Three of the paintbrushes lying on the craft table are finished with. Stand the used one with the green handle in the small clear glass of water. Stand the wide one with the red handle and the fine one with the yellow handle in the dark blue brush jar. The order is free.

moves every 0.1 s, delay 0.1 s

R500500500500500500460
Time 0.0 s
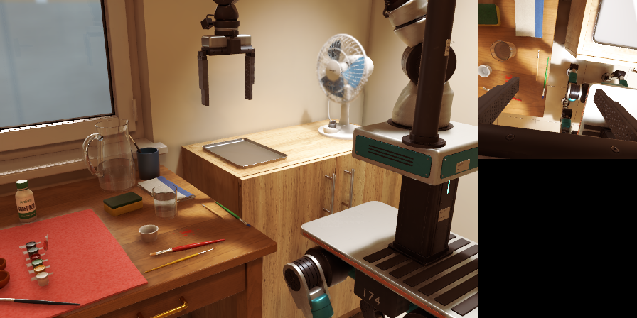C519 R495559548500600500584500554128e574453533

R500506499498500499460
R499514497495500497460
R498528495491500495460
R497541493488500492460
R497553490485500490464
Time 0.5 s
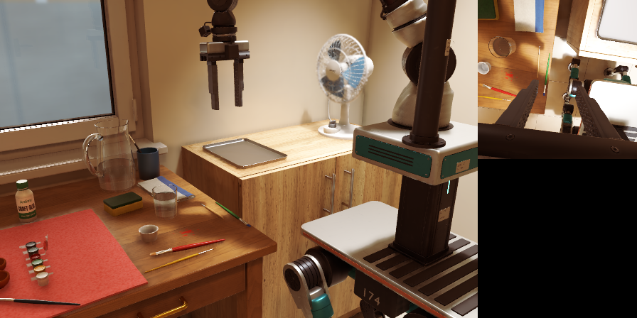C519 R495565547504600494584500554053e571455535

R496561488483500490500
R496565486482500490500
R496567487483501490500
R496568487484501490500
R496568487485501491500
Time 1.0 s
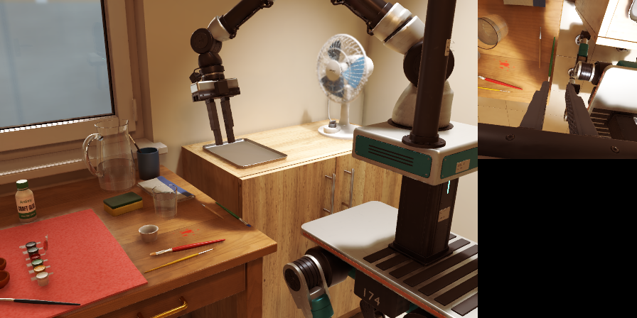C519 R493591542519594471584500554028e553473546

R496564488487500492500
R496558488489500494500
R497548490492500496500
R499538493495501497500
R499525496
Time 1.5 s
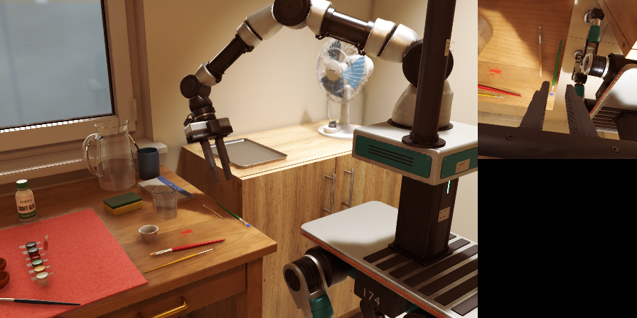C519 R492615537529585456584500554028e540499554

hold
hold
R500501499
hold
hold
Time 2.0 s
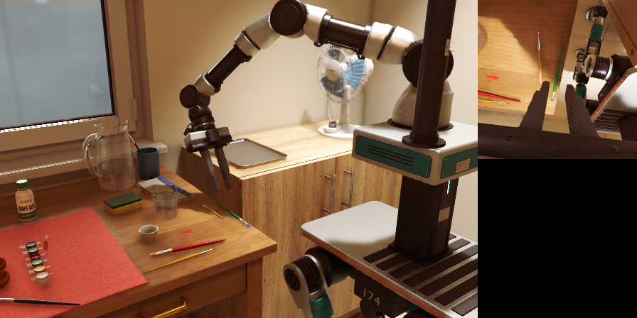C519 R491620536529584454584500554028e538505555

R501508498
R502517496
R504526493
R504528493
R504525493
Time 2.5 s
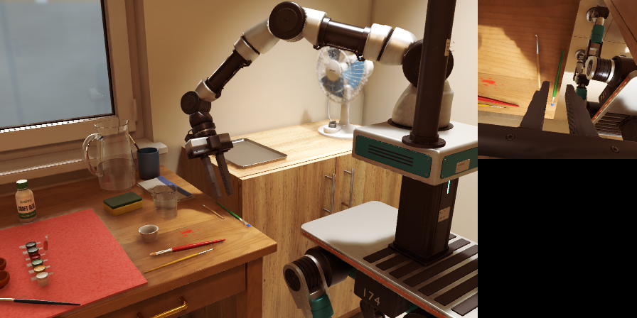C519 R492626535529584454584500554028e537508555

R502520495
R502514496
R501509497
hold
R500502499
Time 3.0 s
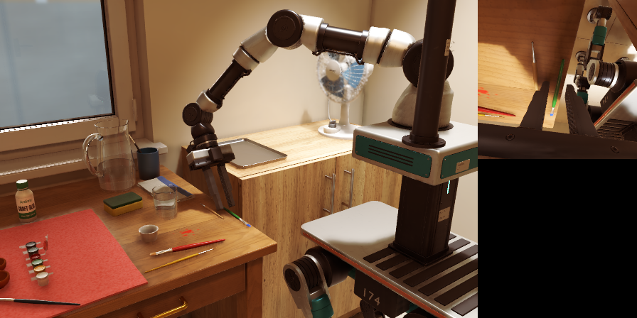C519 R493633533529584454585500553028e536513554

R500501500
hold
hold
R500500500500500500472
hold
hold
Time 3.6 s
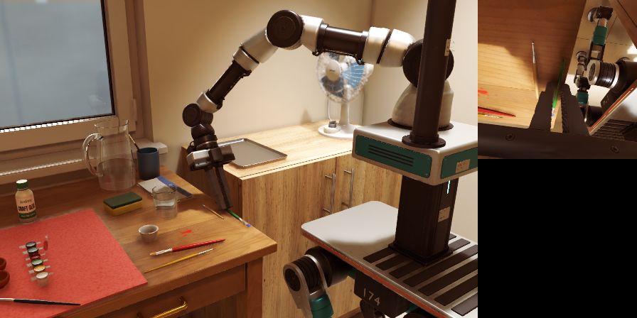C519 R493633533529584454585500553006e535513554

hold
R500496500500499501500
R499489501501498502500
R495478501503496505500
R488466502505492509500
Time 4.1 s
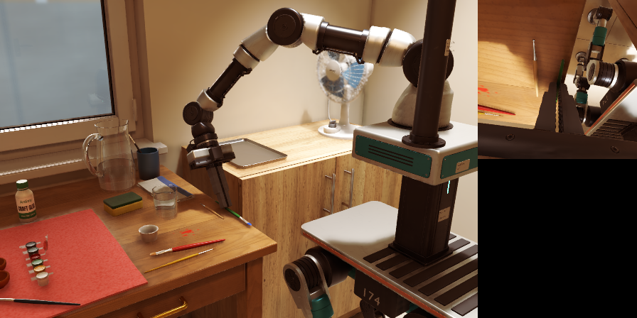C519 R493631533529585455584501555005e536511554

R479457502509487514500
R470450503513481520500
R462446502517477525500
R457445501519474528500
R454445498519473529500
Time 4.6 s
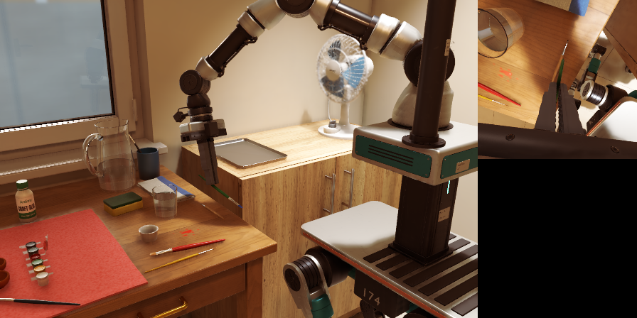C519 R482612534513596475567510573005e540492547

R451446496519472529500
R447448492519472528500
R443450488519472528500
R441456485518474526500
R442463483516477523500
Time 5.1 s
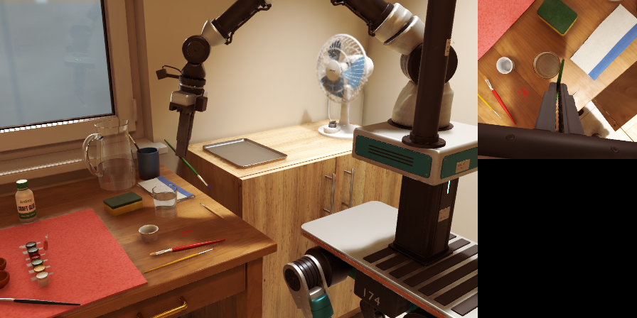C519 R461591531477597500528507596005e549473534

R448474485513481519500
R458486487509486515500
R472495491506490510500
R485499495
hold
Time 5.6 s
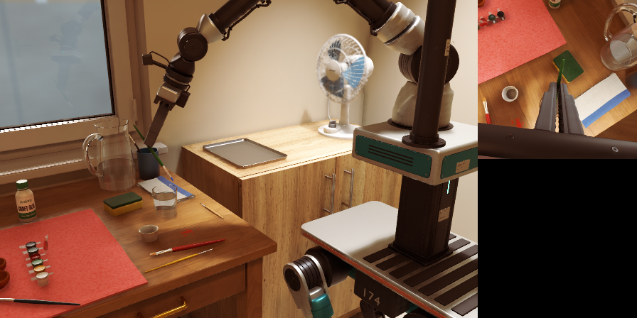C519 R442582525455589506504495600005e550472526

hold
hold
R500508500
R500516500
R500528500
R500535500
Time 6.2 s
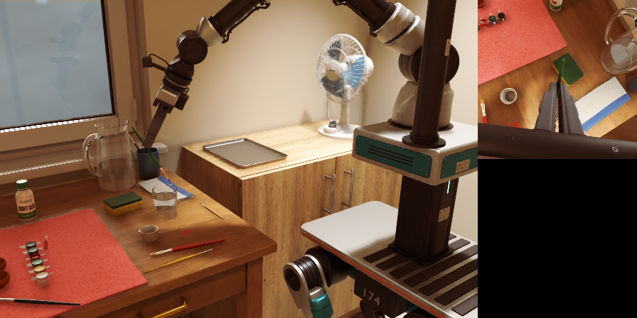C519 R442584525454588506503495600005e548474525

R500540500500500501500
R500540500
R500535501
R500529500
R500520500
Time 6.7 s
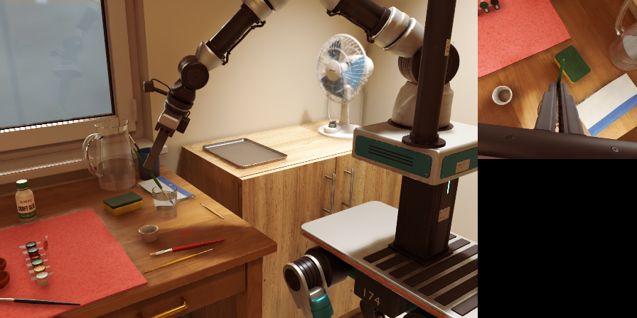C519 R442600525453588506503495600005e543481523

R500514500
hold
hold
hold
hold
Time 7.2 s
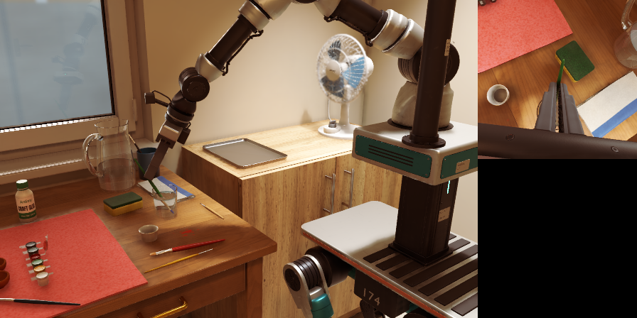C519 R442605525453588506504495600005e541485523

R500500500500500500519
hold
hold
hold
hold
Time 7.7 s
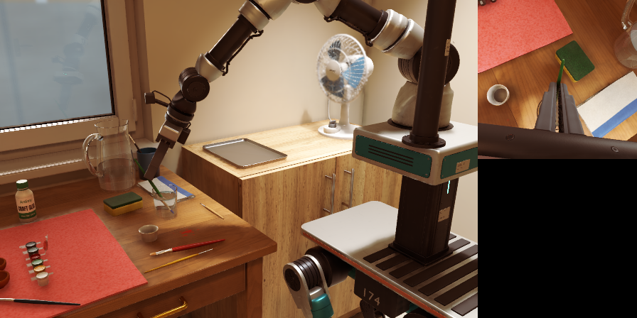C519 R442605525453588506504495600006e541485523

hold
R502498498
R507493494500500499500
R513492483501498496500
R521496469502496492500
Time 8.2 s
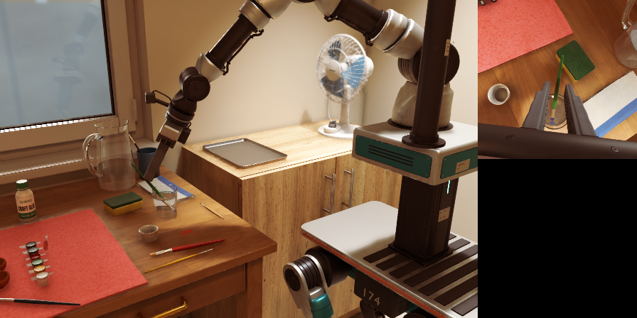C519 R442605525453588506504495600024e541484522

R526506453503492486500
R530516439504489481500
R531524432503486477504
R531529427502484475500
R530531431500483476500
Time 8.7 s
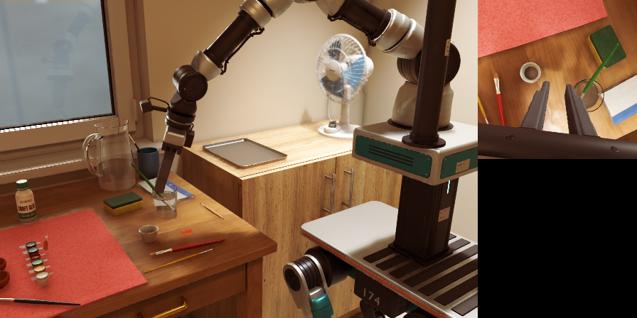C519 R453608505471595506490491599028e541485515

R527532438499484479500
R522530450498486483500
R516527464497490488500
R510520478498493493500
R505512489
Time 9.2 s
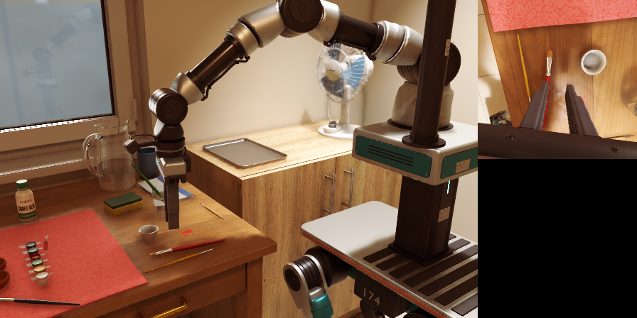C519 R463620481499600502468498595028e534503508

hold
hold
R500500500
hold
R500501500
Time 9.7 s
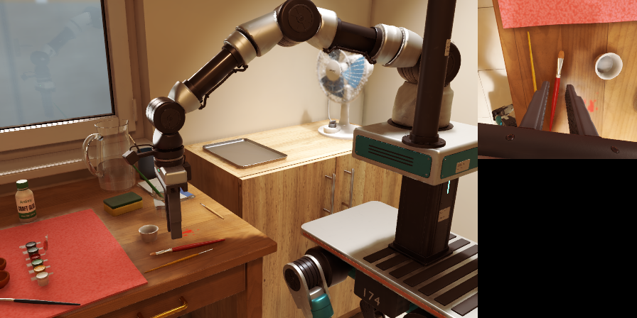C519 R465623478501600501465500594028e533507506

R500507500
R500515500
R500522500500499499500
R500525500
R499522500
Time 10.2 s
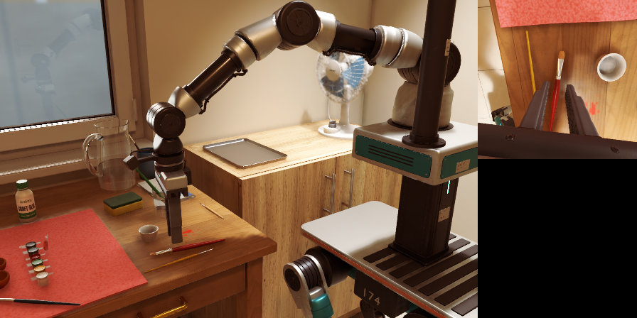C519 R465627478502600501464500593028e533509506

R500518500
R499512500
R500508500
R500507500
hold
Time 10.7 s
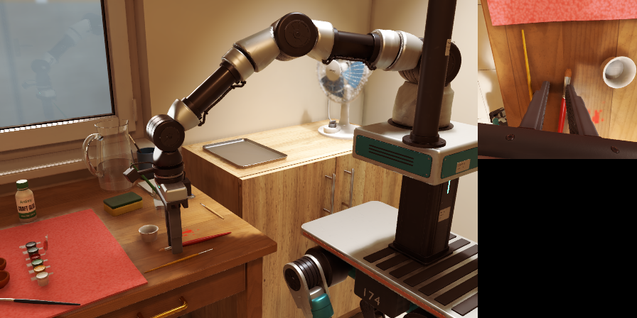C519 R464633478502600501464500593028e531515506

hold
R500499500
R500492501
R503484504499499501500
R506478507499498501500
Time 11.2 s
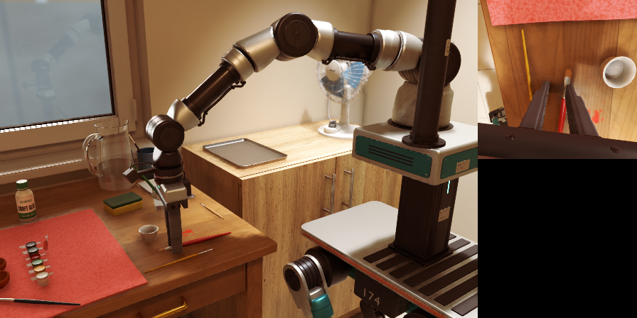C519 R464633478502600502464499593028e532514505

R509480511499497500500
R511485513500497500500
R510491512500497500500
R508496509
R505499506
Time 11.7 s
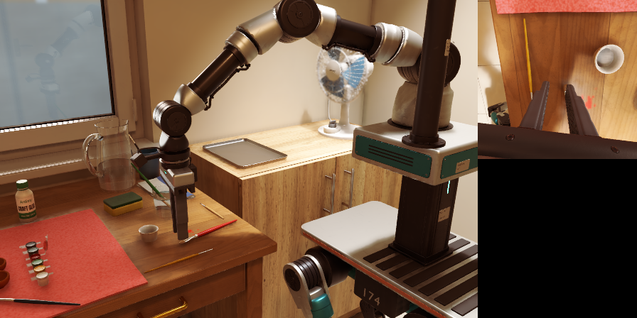C519 R468625482501600501461500592028e534504509

R502500503500499500500
hold
R500500500
hold
hold
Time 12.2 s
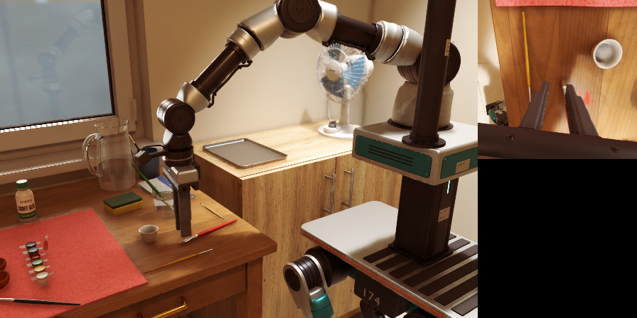C519 R469625484501600501459500591028e534502511

R502501505502498497500
R506502510504496493500
R510504515507493489500
R513505518510490485500
R515508521512485481500
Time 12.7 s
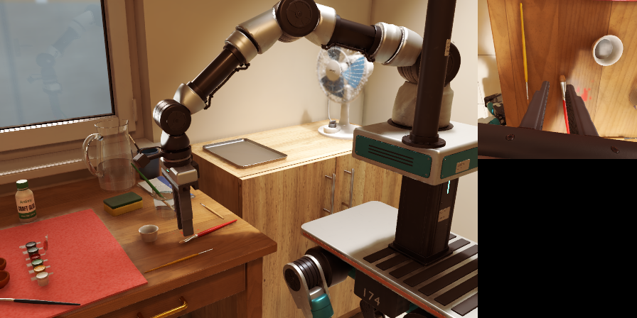C519 R470626487507600505456499590028e533505510

R517509522513483479500
R516511520512484481500
R514512516509488485500
R510513511506492490500
R506513508504495494500
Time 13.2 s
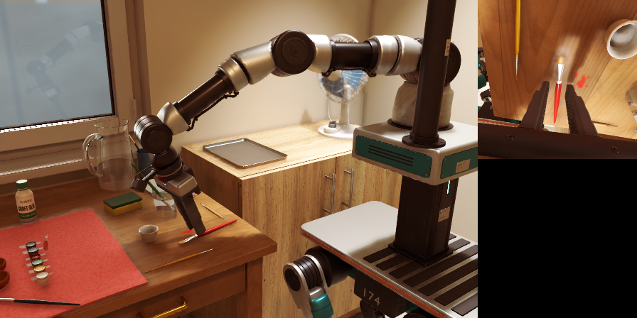C519 R477629495529592524438499578028e531526504

R503510504
R502507502
hold
hold
hold
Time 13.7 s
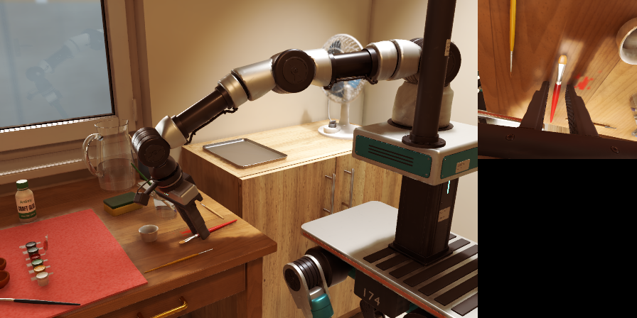C519 R478633497533590529434500575028e531533502

R500501500500500500472
hold
hold
hold
R500499500
